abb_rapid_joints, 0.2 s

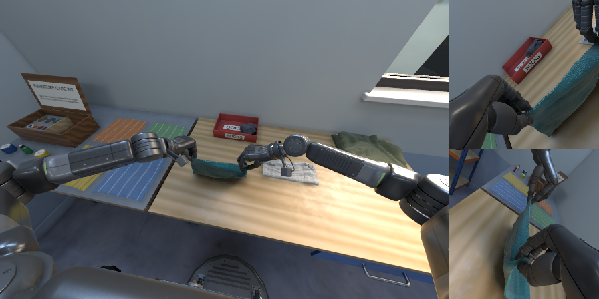R joints 72 37 -87 95 105 -39 -40, 453 -13 939, 3 24 -97, 13 96 24, 0, tips 14 45 122, 23 56 125, 4 56 125, -12 50 122, -28 52 109. L joints 61 66 -73 124 41 -52 49, 454 210 970, 17 -6 -98, -92 34 -18, 0, tips 15 -39 125, 21 -53 126, 2 -48 126, -13 -47 121, -27 -49 110. Torso joints 348. Base. Head 9 46. Camera 76 14 1440, 68 11 -72, 16 -99 0
T_ROB_R: MoveAbsJ [72.1,37.4,-86.5,95.0,104.8,-39.2,-40.2], vmax, fine, tool0;
T_ROB_R: g_MoveTo 0.0;
T_ROB_R: Set_thumb [13.7,45.2,121.7];
T_ROB_R: Set_index [22.9,55.8,125.4];
T_ROB_R: Set_middle [4.1,55.9,125.0];
T_ROB_R: Set_ring [-12.4,50.2,121.8];
T_ROB_R: Set_little [-27.7,51.7,109.4];
T_ROB_L: MoveAbsJ [60.9,65.8,-73.0,124.3,40.5,-52.2,48.8], vmax, fine, tool0;
T_ROB_L: g_MoveTo 0.0;
T_ROB_L: Set_thumb [15.3,-39.1,125.1];
T_ROB_L: Set_index [21.5,-53.0,126.5];
T_ROB_L: Set_middle [2.0,-47.9,125.6];
T_ROB_L: Set_ring [-12.6,-47.1,121.4];
T_ROB_L: Set_little [-27.5,-48.6,109.6];
Set_torso [347.8];
Set_base [0.0,0.0,0.0];
Set_head [9.0,45.8];

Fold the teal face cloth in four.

T_ROB_R: MoveAbsJ [71.2,38.7,-88.2,98.4,101.2,-36.4,-36.4], vmax, fine, tool0;
T_ROB_R: Set_thumb [18.9,71.1,107.6];
T_ROB_R: Set_index [19.8,37.3,116.6];
T_ROB_R: Set_middle [4.5,46.9,120.3];
T_ROB_R: Set_ring [-12.4,50.6,121.8];
T_ROB_R: Set_little [-27.6,52.2,109.5];
T_ROB_L: MoveAbsJ [58.6,67.0,-73.4,126.1,38.4,-51.6,50.6], vmax, fine, tool0;
T_ROB_L: Set_thumb [20.1,-77.0,105.3];
T_ROB_L: Set_index [19.0,-28.8,115.1];
T_ROB_L: Set_middle [4.7,-39.3,120.1];
T_ROB_L: Set_ring [-12.6,-46.6,121.2];
Set_base [0.2,-0.2,0.0];
